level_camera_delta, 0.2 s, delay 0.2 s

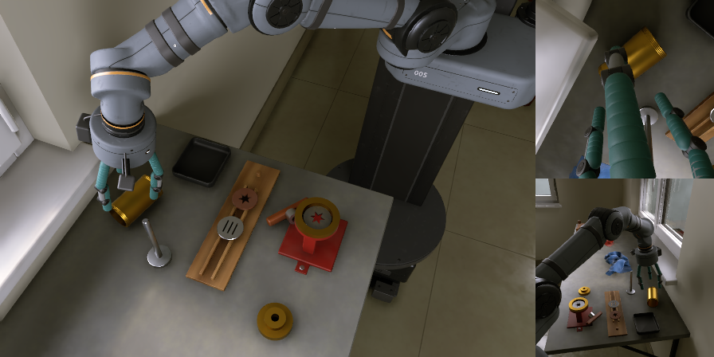R -262 724 502, -21 98 4, 57 9 81, 84. Base. Camera 826, 0 81 59, 100 -1 0

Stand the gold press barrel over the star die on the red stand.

R499503498499501502500 B500500500
